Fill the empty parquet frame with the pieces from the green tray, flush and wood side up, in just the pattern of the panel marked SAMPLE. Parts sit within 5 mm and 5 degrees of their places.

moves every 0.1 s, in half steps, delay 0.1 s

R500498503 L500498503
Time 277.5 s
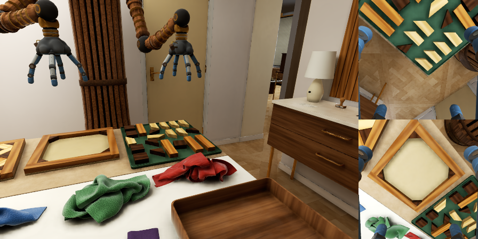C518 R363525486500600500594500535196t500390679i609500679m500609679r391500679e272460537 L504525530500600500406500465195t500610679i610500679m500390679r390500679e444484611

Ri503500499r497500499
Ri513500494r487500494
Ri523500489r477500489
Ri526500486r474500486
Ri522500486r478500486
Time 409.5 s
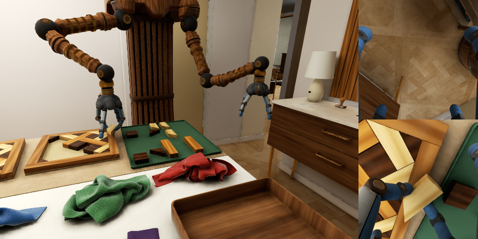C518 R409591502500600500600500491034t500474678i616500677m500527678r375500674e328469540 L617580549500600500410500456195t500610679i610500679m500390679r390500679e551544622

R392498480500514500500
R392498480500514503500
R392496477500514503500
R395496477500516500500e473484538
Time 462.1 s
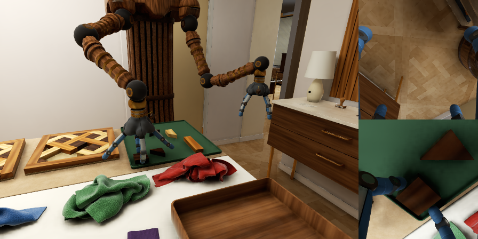C518 R460602448500600500535500406065t500458679i643500660m500542679r354500657e392478508 L617580549500600500410500456195t500610679i610500679m500390679r390500679e551544623

hold
hold
Rt500502500i503500498m500497500
Rt500505500m500494500
hold
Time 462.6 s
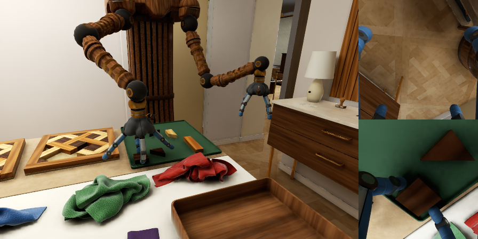C518 R460602448500600500535500406064t500458679i644500660m500542679r354500657e392478508 L617580549500600500410500456195t500610679i610500679m500390679r390500679e551544623

Rt500502500m500499500
Rt500503498i499500501m500494497r501500501
Rt500508497i493500506m500487495r507500506
Rt500512495m500481492
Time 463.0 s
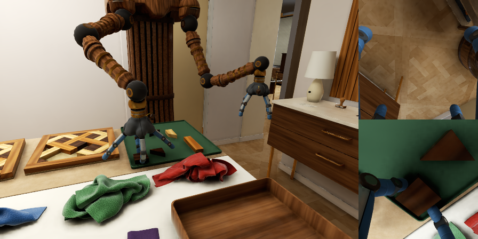C518 R460602448500600500535500406057t500462679i646500658m500539679r354500657e392478508 L617580549500600500410500456195t500610679i610500679m500390679r390500679e551544623

Ri492500506m500483493r508500506
Rt500512495i492500506m500483493r508500506
R500488503i492500506r508500506
R500478503i492500505r508500505
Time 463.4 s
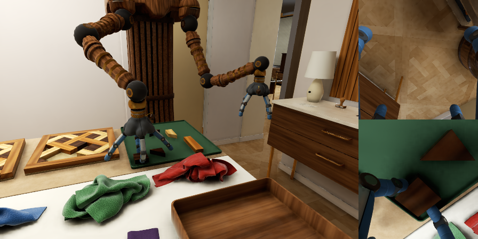C518 R460602448500600500535500406054t500463678i637500665m500536678r363500665e392478508 L617580549500600500410500456195t500610679i610500679m500390679r390500679e551544623

R501470501i492500505r508500505
R500464503i492500505r508500505
R489464502500498500500i492500505r508500505
R476468503500494500500i491500505r509500505e485480498
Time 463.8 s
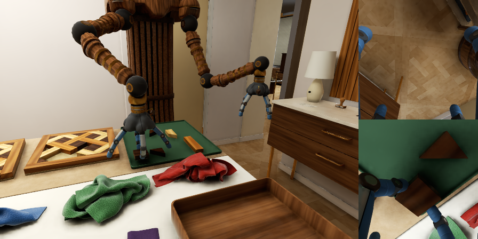C518 R460595448500600500536500407054t500463678i626500672m500536678r373500672e388473508 L617580549500600500410500456195t500610679i610500679m500390679r390500679e551544623

R459476505500490500500e470480503
R439482507500486500500r506500503e457486507
R416486506500480500500i496500501r505500502e440490514
R401490507503474500500e431492522
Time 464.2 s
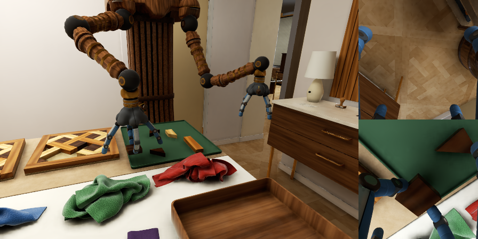C518 R449590449500600499544499410054t500463678i619500676m500536678r382500676e376468510 L617580549500600500410500456195t500610679i610500679m500390679r390500679e551544623

R391494508503472500500e431494525
R388496508500472500500e431494528
R386498509500472500500e432494530
R388500511501472501500e439496531
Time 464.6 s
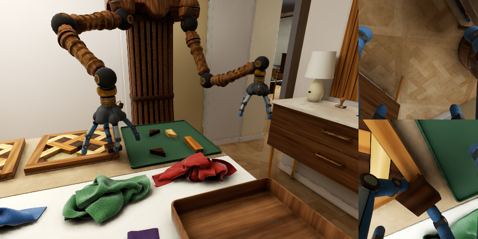C518 R427590450500600500561500421054t500463678i616500676m500536678r385500677e363466514 L617580549500600500410500456195t500610679i610500679m500390679r390500679e551544623

R389498509501472501500e442498534
R388496508500472500500e443496536
R389498509500472500500e447498534
R389496509501474501500e452500536
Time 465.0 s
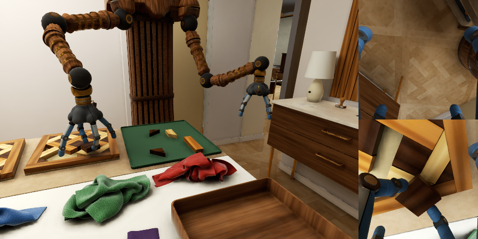C518 R402590451500600500577500436054t500463678i616500676m500536678r385500677e347464523 L617580549500600500410500456195t500610679i610500679m500390679r390500679e551544623

R393498508500474503500e459502532
R403500507499476501500e466504528
R425504507500480500500e478508520
R443508506500486500500e487512515
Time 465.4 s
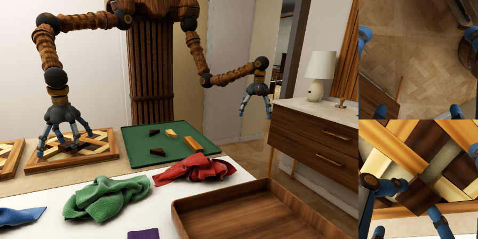C518 R378590452500600500588500453054t500463678i616500676m500536678r385500677e336464531 L617580549500600500410500456195t500610679i610500679m500390679r390500679e551544623

R463510504499492501500e495514507
R479510503499496501500e501512501
hold
R498500504
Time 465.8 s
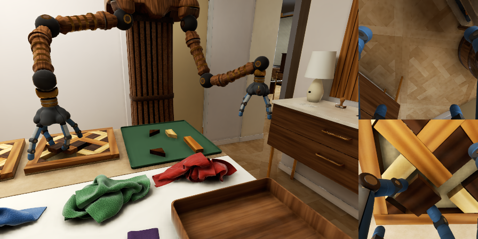C518 R369593453500600500592500460054t500463678i616500676m500536678r385500677e333466534 L617580549500600500410500456195t500610679i610500679m500390679r390500679e551544623

hold
R501498504500498500500
R503496503
R501496501
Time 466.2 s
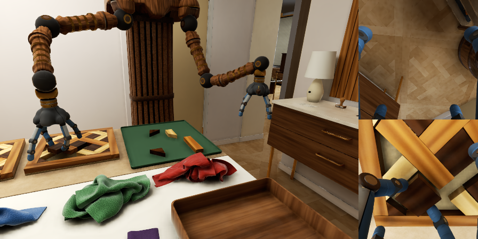C518 R368593453500600500592500461054t500463678i616500676m500536678r385500677e333466534 L617580549500600500410500456195t500610679i610500679m500390679r390500679e551544623

hold
R501502501
R501506501
R501510501
R500510503
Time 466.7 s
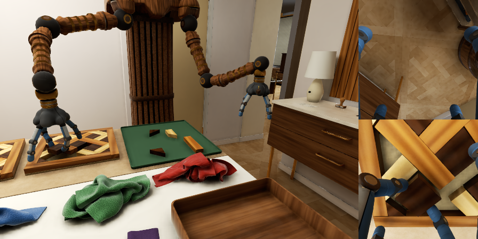C518 R368594453500600500592500461054t500463678i616500676m500536678r385500677e334467534 L617580549500600500410500456195t500610679i610500679m500390679r390500679e551544623

R500508506
R500504506
R500500506
R500498506
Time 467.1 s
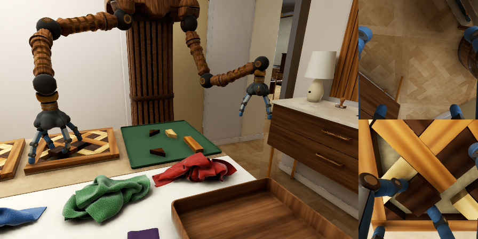C518 R368597453500600500592500461054t500463678i616500676m500536678r385500677e334469534 L617580549500600500410500456195t500610679i610500679m500390679r390500679e551544623

R500498506
hold
hold
Rt500509497m500488496
R500500503t500503499m500496499
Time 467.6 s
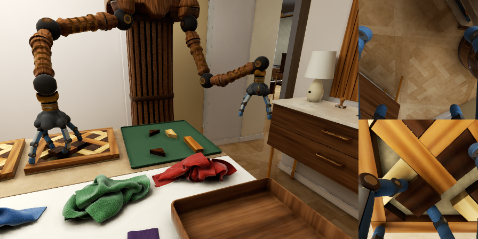C518 R368597453500600500592500461054t500463678i616500676m500536678r385500677e334469534 L617580549500600500410500456195t500610679i610500679m500390679r390500679e551544623

R500498503t500499500m500501500
R503492503t500498500
R503486503t500498500m500501500
R503482503t500498500m500502500
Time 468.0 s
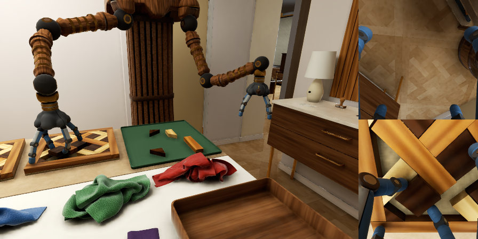C518 R368597453500600500592500461058t500461679i616500676m500538679r385500677e334469534 L617580549500600500410500456195t500610679i610500679m500390679r390500679e551544623

R510478505500498500500i507500497m500503500r493500497
R522478507500496500500i518500490m500503500r481500490e509486486
R542482510500494500500t500499500i520500489r480500489
R562486514500492500500t500499500i520500487r482500488
